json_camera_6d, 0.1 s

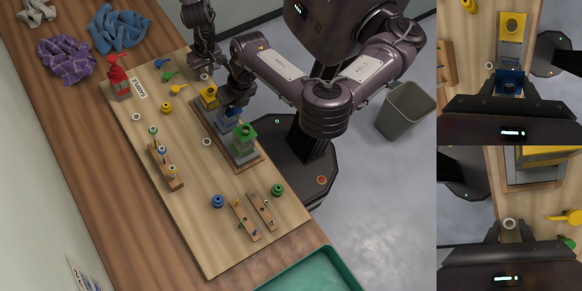R -49 -251 1407, -3 47 88, -87 43 -26, 42. L 37 -111 1209, -15 44 88, 85 -40 34, 55. Base. Camera 1168, 3 -48 -88
{"right": {"position": [-0.049, -0.251, 1.407], "rotation": [0.500, 0.770, -0.396, -0.865, 0.428, -0.261], "gripper": 0.042}, "left": {"position": [0.037, -0.111, 1.209], "rotation": [-0.502, -0.805, 0.317, 0.852, -0.397, 0.341], "gripper": 0.055}, "base": [0.000, 0.000, 0.000]}

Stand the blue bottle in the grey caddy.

{"right": {"position": [-0.049, -0.250, 1.408], "rotation": [0.501, 0.769, -0.398, -0.865, 0.428, -0.262], "gripper": 0.042}, "left": {"position": [0.040, -0.109, 1.209], "rotation": [-0.502, -0.804, 0.318, 0.852, -0.396, 0.342], "gripper": 0.050}, "base": [0.000, 0.000, 0.000]}
